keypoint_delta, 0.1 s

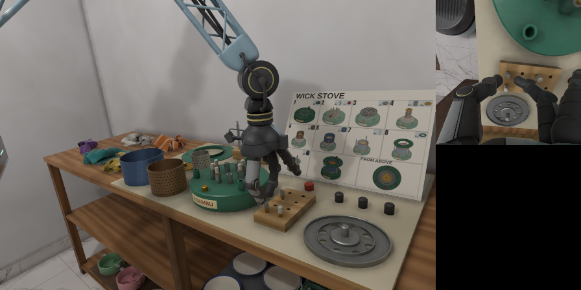R 81 327 646, 0 100 0, 62 1 78, 22, tips 0 -23 175, 30 125 157, 0 21 178, -30 125 157. Camera 419, -3 28 96, 99 12 0

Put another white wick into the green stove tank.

R500503500503500504498500496t500500500i500500501r500500501
